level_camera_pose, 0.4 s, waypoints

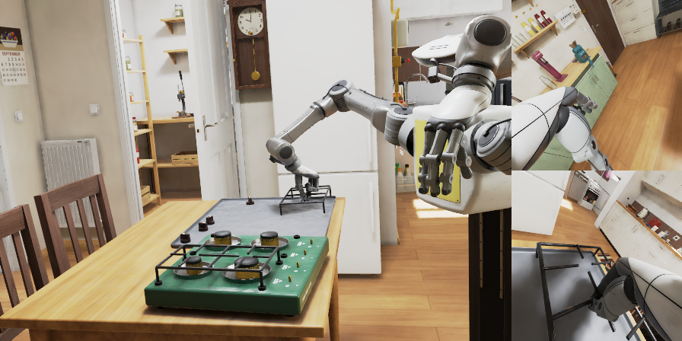R 165 491 2008, 0 100 0, 88 0 47, 0, tips 17 43 133, 19 53 135, 7 47 75, -11 44 67. L 292 187 828, 0 100 1, 69 0 72, 104, tips 9 10 133, 25 -112 135, 6 -113 135, -11 -113 131. Base. Camera 539, -1 18 98, 100 8 0
R541623752500600500588500547000t500500500i500500500m500500500r500500500 L573547457500600501569500572104t500500500i500500500m500500500r500500500 B500500500

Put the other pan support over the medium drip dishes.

R541621752500600500588500547000t502524489i505475487m500500495r500501495
